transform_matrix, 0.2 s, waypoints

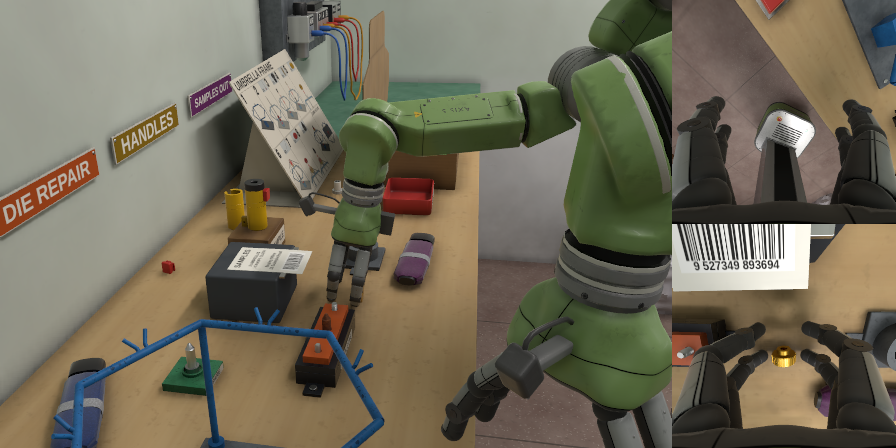R 453 -272 24, 16 -6 -99, -36 -93 0, 39, tips 19 -28 146, 18 28 147, -18 28 146, -18 -28 147. L 437 297 179, 9 -3 -100, 44 -89 7, 126, tips 18 74 147, 18 -74 147, -18 -74 147, -18 74 147. Base. Camera 647 602 522, -18 -90 -40, -98 21 -3
right matrix: 0.919 -0.363 0.155 0.453 -0.358 -0.932 -0.059 -0.272 0.166 -0.001 -0.986 0.024; gripper: 0.039; thumb: 0.019 -0.028 0.146; index: 0.018 0.028 0.147; middle: -0.018 0.028 0.146; ring: -0.018 -0.028 0.147
left matrix: 0.891 0.444 0.093 0.437 0.449 -0.893 -0.031 0.297 0.070 0.069 -0.995 0.179; gripper: 0.126; thumb: 0.018 0.074 0.147; index: 0.018 -0.074 0.147; middle: -0.018 -0.074 0.147; ring: -0.018 0.074 0.147
base: 0.000 0.000 0.000

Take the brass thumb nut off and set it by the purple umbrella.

right matrix: 0.830 -0.363 0.423 0.450 -0.324 -0.932 -0.163 -0.271 0.453 -0.001 -0.891 0.028; gripper: 0.040; index: 0.018 0.029 0.147
left matrix: 0.891 0.444 0.094 0.437 0.449 -0.893 -0.031 0.297 0.071 0.070 -0.995 0.179
